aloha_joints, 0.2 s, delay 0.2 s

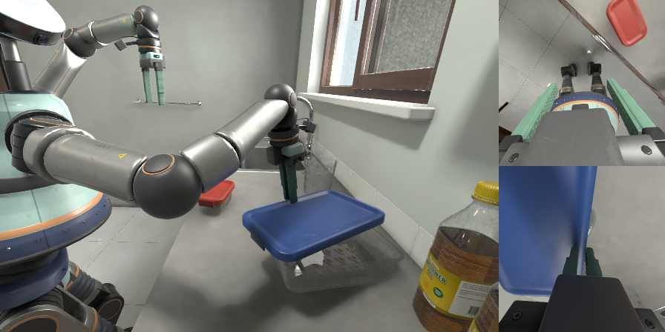R joints 75 75 -53 87 -103 103 24, 448 -507 155, 18 -10 -98, 28 96 -5, 11. L joints 145 3 -105 72 -35 98 -114, 347 -26 351, 0 0 -100, 0 -100 0, 80. Torso joints 368. Camera 15 -791 404, 67 66 -33, 71 -71 3
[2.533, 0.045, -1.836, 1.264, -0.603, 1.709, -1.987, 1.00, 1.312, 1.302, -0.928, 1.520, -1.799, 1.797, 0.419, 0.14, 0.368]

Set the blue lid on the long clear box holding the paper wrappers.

[2.534, 0.045, -1.835, 1.266, -0.602, 1.709, -1.985, 1.00, 1.403, 1.044, -0.998, 1.146, -2.027, 1.765, 0.534, 0.01, 0.368]
